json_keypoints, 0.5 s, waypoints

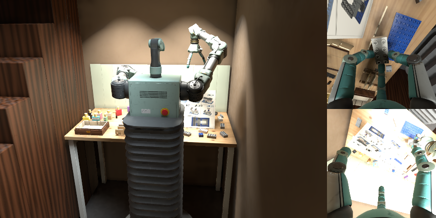R 525 -202 481, 0 0 -100, 0 100 0, 142, tips 0 -82 147, 71 41 147, -71 41 147. L 389 30 129, 0 1 -100, -58 -82 -1, 31, tips 0 25 146, 22 -13 146, -18 -10 144. Base. Camera -1328 -227 810, 93 13 -34, 13 -99 -1
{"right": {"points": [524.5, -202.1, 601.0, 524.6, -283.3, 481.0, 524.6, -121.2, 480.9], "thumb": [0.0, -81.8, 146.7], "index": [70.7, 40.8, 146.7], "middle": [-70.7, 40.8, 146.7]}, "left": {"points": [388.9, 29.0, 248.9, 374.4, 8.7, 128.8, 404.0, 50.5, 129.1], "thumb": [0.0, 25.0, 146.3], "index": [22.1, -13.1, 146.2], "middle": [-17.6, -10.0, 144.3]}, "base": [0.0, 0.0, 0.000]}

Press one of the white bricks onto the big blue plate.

{"right": {"points": [524.7, -203.1, 600.7, 524.8, -284.2, 480.7, 524.9, -122.1, 480.6]}, "left": {"points": [346.2, -26.8, 181.3, 330.4, -35.9, 61.3, 361.5, -17.2, 61.3], "thumb": [0.0, 21.7, 145.0], "index": [17.3, -8.2, 144.2], "middle": [-16.9, -9.5, 144.0]}, "base": [0.1, -0.1, 0.000]}
